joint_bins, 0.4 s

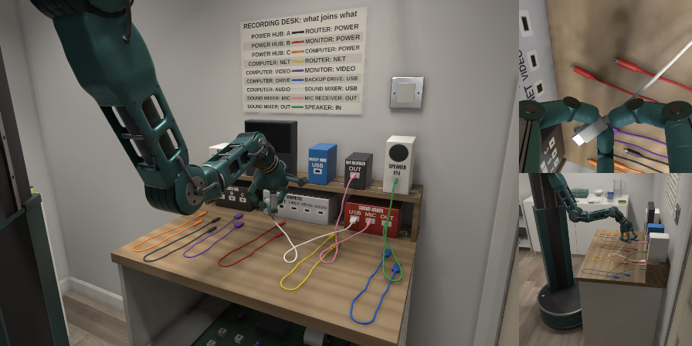R joints -50 17 88 -7 -55 -153, 400 402 71, 1 29 -96, -87 -47 -15, 14, tips 0 -17 136, 11 6 133, -14 8 135. Torso joints 730. Base. Camera 213 -501 430, 17 95 -26, 98 -18 -2

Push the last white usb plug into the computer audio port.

132 133 142 90 100 174 1 128 128 128 128 128 128 128 128 128 128 128 128 128
